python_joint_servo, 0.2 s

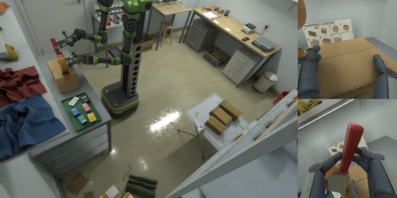R joints -28 8 120 9 -42 108, 640 16 430, 95 -6 -30, -15 -95 -29, 16, tips 0 -18 144, 12 18 147, -12 12 146. L joints -18 -4 103 54 -44 34, 612 -7 235, 95 -22 -23, -26 -95 -17, 126, tips 0 75 145, 12 -74 147, -12 -74 147. Torso joints 715. Base. Camera 809 1331 1333, -46 -43 -77, -81 57 16
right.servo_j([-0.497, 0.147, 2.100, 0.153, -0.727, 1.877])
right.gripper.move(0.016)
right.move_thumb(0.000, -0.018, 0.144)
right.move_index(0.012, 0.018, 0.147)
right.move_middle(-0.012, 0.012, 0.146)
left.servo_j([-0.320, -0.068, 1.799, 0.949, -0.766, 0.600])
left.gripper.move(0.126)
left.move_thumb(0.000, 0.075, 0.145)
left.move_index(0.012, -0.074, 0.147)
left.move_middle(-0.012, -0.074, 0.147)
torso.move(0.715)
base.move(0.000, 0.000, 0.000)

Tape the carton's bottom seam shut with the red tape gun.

right.servo_j([-0.496, 0.152, 2.096, 0.152, -0.738, 1.871])
right.gripper.move(0.002)
right.move_thumb(0.000, 0.013, 0.129)
right.move_index(0.012, -0.015, 0.128)
right.move_middle(-0.012, -0.010, 0.134)
left.servo_j([-0.473, -0.114, 1.835, 0.510, -0.518, 1.044])
left.move_thumb(0.000, 0.076, 0.146)
left.move_index(0.012, -0.073, 0.147)
